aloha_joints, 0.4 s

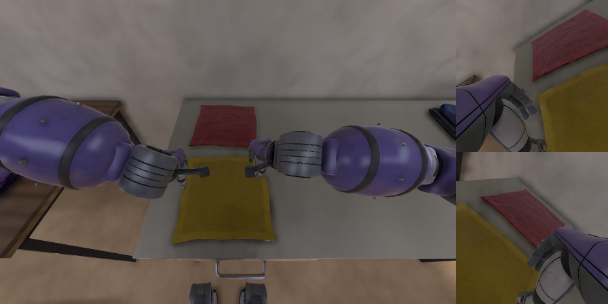R joints 94 48 -84 135 33 -83 77, 432 -85 865, 1 1 -100, 98 18 1, 42, tips 15 18 124, 21 75 125, 4 75 125, -13 76 121. L joints 130 42 -126 141 38 -84 123, 406 134 860, 0 0 -100, -97 -24 0, 42, tips 15 -19 124, 21 -75 125, 4 -75 125, -13 -76 122. Torso joints 391. Base. Head 0 52. Camera 175 0 1264, 62 0 -78, 0 -100 0
[2.262, 0.735, -2.196, 2.458, 0.668, -1.471, 2.144, 0.43, 0.015, -0.019, 0.124, 0.021, -0.075, 0.125, 0.004, -0.075, 0.125, -0.013, -0.076, 0.122, 1.633, 0.836, -1.460, 2.357, 0.568, -1.455, 1.342, 0.44, 0.015, 0.018, 0.124, 0.021, 0.075, 0.125, 0.004, 0.075, 0.125, -0.013, 0.076, 0.121, 0.391, 0.000, 0.000, 0.000, 0.001, 0.901]

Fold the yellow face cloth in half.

[2.128, 0.772, -2.196, 2.476, 0.480, -1.430, 2.016, 0.43, 0.015, -0.019, 0.124, 0.021, -0.075, 0.125, 0.004, -0.075, 0.125, -0.013, -0.076, 0.122, 1.523, 0.871, -1.525, 2.445, 0.397, -1.551, 1.500, 0.44, 0.015, 0.018, 0.124, 0.021, 0.075, 0.125, 0.004, 0.076, 0.125, -0.013, 0.076, 0.121, 0.390, 0.000, 0.000, 0.000, 0.001, 0.901]
